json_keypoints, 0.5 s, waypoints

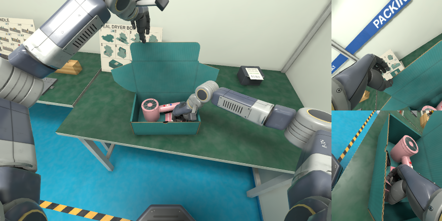R 517 -83 38, -9 -19 -98, 39 90 -21, 29, tips 15 16 124, 15 77 126, 6 44 74, -10 40 66, -22 39 60. L 667 76 395, 29 -3 -96, -95 13 -30, 28, tips 15 -26 125, 21 -68 125, 4 -68 125, -13 -69 121, -27 -71 109. Base. Head 0 50. Camera 111 0 633, 64 0 -77, 0 -100 0
{"right": {"points": [527.6, -60.1, 155.8, 507.1, -104.8, 43.5, 526.4, -60.6, 33.3], "thumb": [15.2, 16.1, 124.2], "index": [15.0, 77.3, 125.7], "middle": [6.0, 43.5, 74.3], "ring": [-10.1, 40.4, 66.1], "little": [-21.6, 39.3, 59.8]}, "left": {"points": [631.3, 80.7, 509.2, 644.0, 79.5, 387.6, 689.0, 73.5, 401.6], "thumb": [14.9, -25.6, 124.5], "index": [21.0, -67.9, 125.3], "middle": [4.0, -68.3, 125.4], "ring": [-12.6, -69.1, 121.5], "little": [-27.4, -71.3, 109.2]}, "base": [0.0, 0.0, 0.000], "head": [0.000, 0.879]}

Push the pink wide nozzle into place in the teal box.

{"right": {"points": [527.7, -60.3, 155.6, 508.4, -101.5, 42.6, 525.0, -64.3, 33.9], "thumb": [14.9, 23.1, 123.8], "index": [15.1, 73.6, 125.2], "middle": [5.9, 43.5, 73.7], "ring": [-9.5, 40.1, 66.1], "little": [-20.5, 38.5, 60.0]}, "left": {"points": [631.4, 80.7, 509.2, 644.2, 79.6, 387.6, 689.0, 73.6, 401.5], "thumb": [15.0, -25.7, 124.7], "index": [21.0, -67.7, 125.8], "middle": [4.0, -68.2, 125.5], "ring": [-12.6, -69.0, 121.5], "little": [-27.4, -71.2, 109.2]}, "base": [0.0, -0.1, 0.000], "head": [-0.003, 0.879]}
